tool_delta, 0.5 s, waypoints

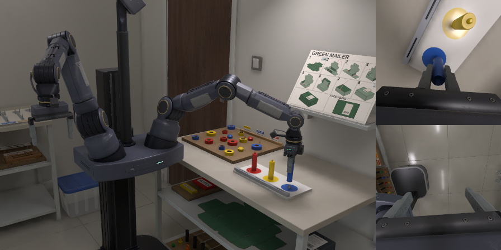R -456 428 1206, 0 100 0, -81 0 -59, 110. L 453 656 1494, -1 100 1, 48 0 88, 23. Base. Camera 754, 0 30 96, 100 -1 0

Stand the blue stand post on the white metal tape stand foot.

R499500500 L492491505500500499494 B500500500
